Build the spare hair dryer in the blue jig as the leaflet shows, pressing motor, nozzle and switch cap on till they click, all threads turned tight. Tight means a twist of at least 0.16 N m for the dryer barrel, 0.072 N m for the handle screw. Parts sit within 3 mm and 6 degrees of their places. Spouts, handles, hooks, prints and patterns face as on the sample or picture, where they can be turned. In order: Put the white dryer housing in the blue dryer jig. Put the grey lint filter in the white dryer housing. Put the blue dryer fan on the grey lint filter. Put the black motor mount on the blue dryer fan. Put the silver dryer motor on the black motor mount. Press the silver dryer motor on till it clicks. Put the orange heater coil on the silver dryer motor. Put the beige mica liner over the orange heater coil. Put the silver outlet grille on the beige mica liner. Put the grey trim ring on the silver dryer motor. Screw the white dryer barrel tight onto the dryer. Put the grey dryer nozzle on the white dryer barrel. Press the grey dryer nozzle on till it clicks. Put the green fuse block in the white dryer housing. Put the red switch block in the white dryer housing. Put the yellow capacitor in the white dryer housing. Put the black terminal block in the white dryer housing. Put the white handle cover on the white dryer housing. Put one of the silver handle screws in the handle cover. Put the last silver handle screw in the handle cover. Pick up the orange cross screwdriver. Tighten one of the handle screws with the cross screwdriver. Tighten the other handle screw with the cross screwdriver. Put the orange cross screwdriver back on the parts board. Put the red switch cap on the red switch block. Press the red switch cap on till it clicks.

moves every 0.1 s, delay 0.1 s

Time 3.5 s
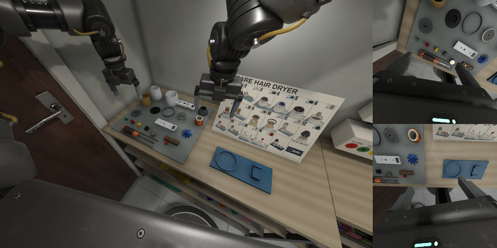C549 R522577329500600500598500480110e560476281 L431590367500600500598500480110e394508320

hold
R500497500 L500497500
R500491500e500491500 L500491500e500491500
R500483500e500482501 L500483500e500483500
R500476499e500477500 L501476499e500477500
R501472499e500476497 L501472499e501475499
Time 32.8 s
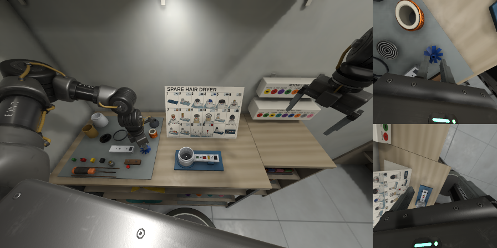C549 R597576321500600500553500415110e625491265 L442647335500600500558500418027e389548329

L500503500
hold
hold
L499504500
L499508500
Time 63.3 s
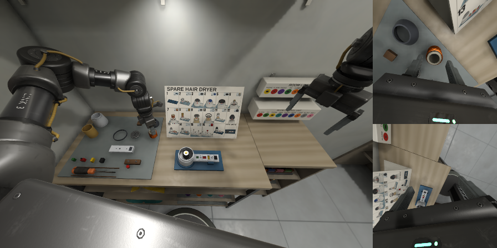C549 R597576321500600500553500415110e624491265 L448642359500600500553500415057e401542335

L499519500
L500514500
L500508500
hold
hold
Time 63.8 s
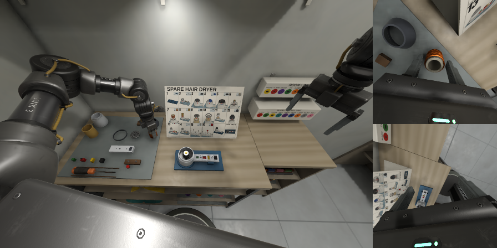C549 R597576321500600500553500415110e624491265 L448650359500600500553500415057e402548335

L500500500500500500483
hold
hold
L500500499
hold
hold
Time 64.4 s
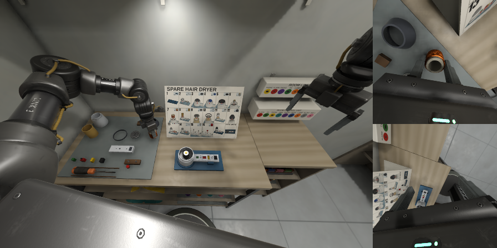C549 R597576321500600500553500415110e624491265 L448650359500600500553500415045e402548335

hold
L501492499
L503483497
L512473491e503480500
L523468482e510477502
L533468475500501500500e518478504
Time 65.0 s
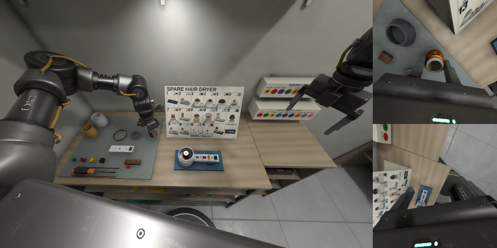C549 R597576321500600500553500415110e624491265 L450644357500600500553500415045e402544335

L539472470
L540476469
L541477468
L541478468500501500500
L541479468e540484504
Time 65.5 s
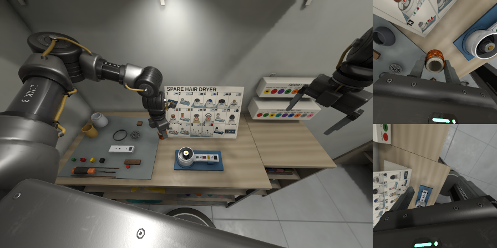C549 R597576321500600500553500415110e624491265 L470629342500600500552500415045e415534338

L544483467499501500500e545485503
L544490467499501500500e547492502
L540502470e546502501
L534513474500501500500e543511501
L522518484e529514501
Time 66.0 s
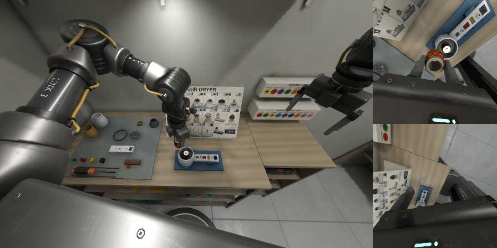C549 R597576321500600500553500415110e624491266 L492623326500600500551500414045e438530340

L510517492
L502510498
hold
hold
hold
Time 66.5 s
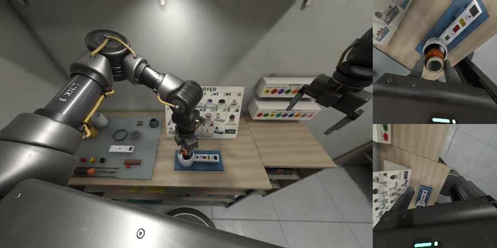C549 R597576321500600500553500415110e624491265 L498629322500600500550500413045e446535340

hold
hold
hold
hold
L500502500
L500504500
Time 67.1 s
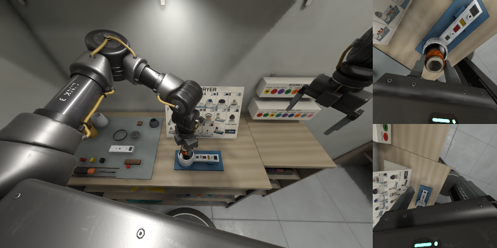C549 R597576321500600500553500415110e624491265 L498629322500600500550500413045e446535340

L500505500
L500505500
L500505500
L500506500
L500506500
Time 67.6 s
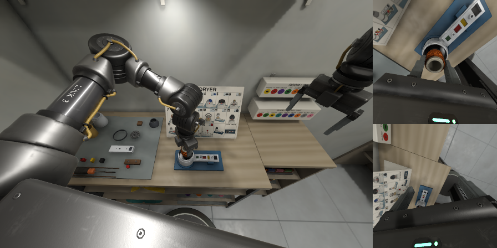C549 R597576321500600500553500415110e624491265 L498632322500600500550500413045e447537341

L500506500
L500505500
L499506499
L499505499
L500504500
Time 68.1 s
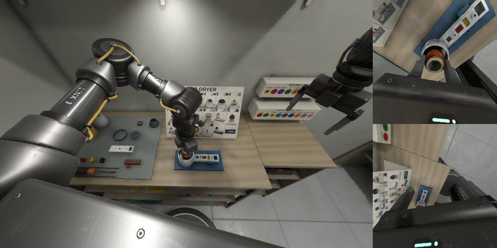C549 R597576321500600500553500415110e624491265 L498635322500600500550500413045e447539341

hold
L500500500
hold
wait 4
L500500500500500500510
L500500500500500500507
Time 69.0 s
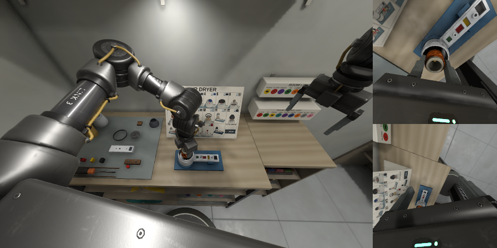C549 R597576321500600500553500415110e624491266 L498636322500600500550500413045e447540341

hold
hold
L500499500
L500493500
L500485500
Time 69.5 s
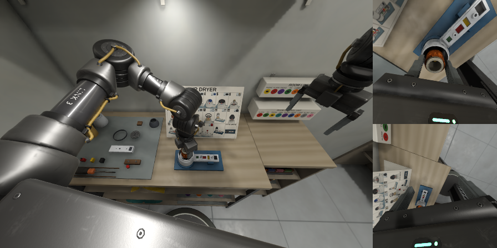C549 R597576321500600500553500415110e624491265 L498636322500600500550500413052e447540341

L498476500
L494471501
L482471505
L468474508499500500515
L455479512e451476494
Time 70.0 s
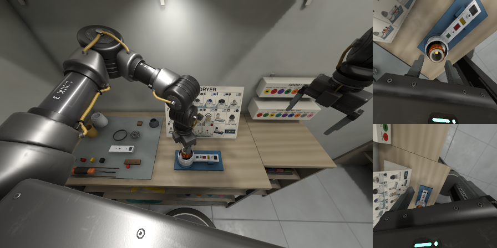C549 R597576321500600500553500415110e624491266 L495624323500600500550500413052e441531340

L450486513500500500500e450474490
L447492514e445484489
L447497514e443498489
L446500515e443503486
L446502515e445504483
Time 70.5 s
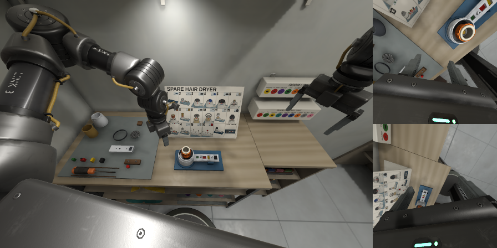C549 R597576321500600500553500415110e624491266 L469617329500600500550500413067e414523335

L446503515e446506480
L447504514e448508478
L446504514e452510476
L447504515e455509474
L447504516
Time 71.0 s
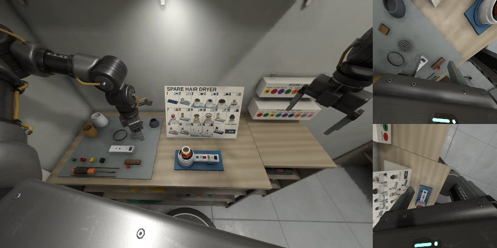C549 R597576321500600500553500415110e624491265 L441619336500600500550500413067e386527324

L447504515
L447503515
L447503515
L447503515e476508476
L447503515e481506479
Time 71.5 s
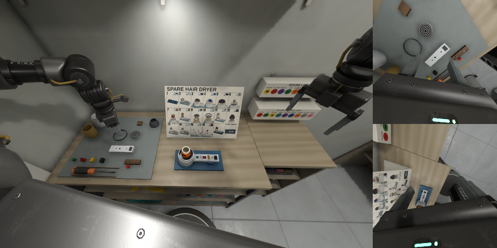C549 R597576321500600500553500415110e624491265 L413621344501600500550499413067e367533309

L448504516e484507482
L447505516e487507485
L448506516e490510489
L448507516e493508492
L447509516
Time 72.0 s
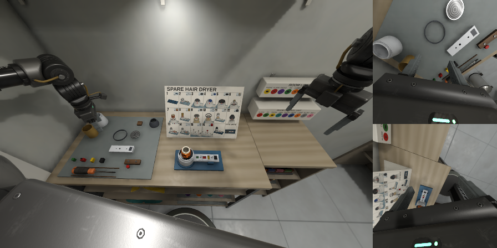C549 R597576321500600500553500415110e624491265 L385623351501600500550499413067e359537300

L449511516
L453517515
L460522513
L473522510
L487518506
